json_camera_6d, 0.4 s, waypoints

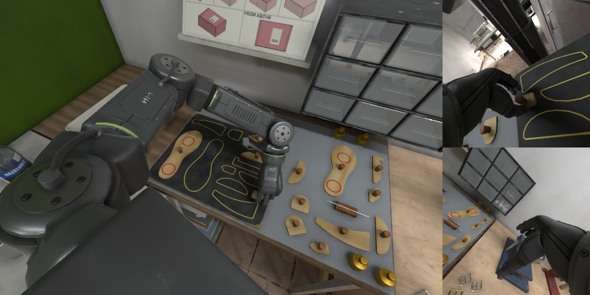R 483 219 234, 15 33 93, 40 -88 25, 81, tips 13 -10 103, 18 89 104, 3 90 105, -11 90 102, -24 88 86. L 120 140 606, 0 62 79, 14 -78 61, 31, tips 13 -17 105, 20 -61 106, 5 -61 105, -8 -34 55, -18 -33 50. Base. Head 40 52. Camera 612, 0 -61 -79
{"right": {"position": [0.483, 0.219, 0.234], "rotation": [-0.905, -0.336, 0.261, 0.400, -0.881, 0.252], "gripper": 0.081, "thumb": [0.013, -0.010, 0.103], "index": [0.018, 0.089, 0.104], "middle": [0.003, 0.090, 0.105], "ring": [-0.011, 0.090, 0.102], "little": [-0.024, 0.088, 0.086]}, "left": {"position": [0.120, 0.140, 0.606], "rotation": [-0.990, -0.112, 0.084, 0.140, -0.780, 0.609], "gripper": 0.031, "thumb": [0.013, -0.017, 0.105], "index": [0.020, -0.061, 0.106], "middle": [0.005, -0.061, 0.105], "ring": [-0.008, -0.034, 0.055], "little": [-0.018, -0.033, 0.050]}, "base": [0.000, 0.000, 0.000], "head": [0.699, 0.908]}

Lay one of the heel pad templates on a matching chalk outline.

{"right": {"position": [0.483, 0.218, 0.234], "rotation": [-0.905, -0.335, 0.262, 0.399, -0.881, 0.252], "gripper": 0.081, "thumb": [0.013, -0.010, 0.103], "index": [0.018, 0.089, 0.104], "middle": [0.003, 0.090, 0.105], "ring": [-0.011, 0.090, 0.102], "little": [-0.024, 0.088, 0.086]}, "left": {"position": [0.164, 0.152, 0.560], "rotation": [-0.999, 0.031, -0.028, -0.042, -0.788, 0.614], "gripper": 0.031, "thumb": [0.013, -0.018, 0.105], "index": [0.020, -0.061, 0.105], "middle": [0.005, -0.060, 0.105], "ring": [-0.008, -0.034, 0.055], "little": [-0.018, -0.033, 0.050]}, "base": [0.000, 0.000, 0.000], "head": [0.700, 0.908]}
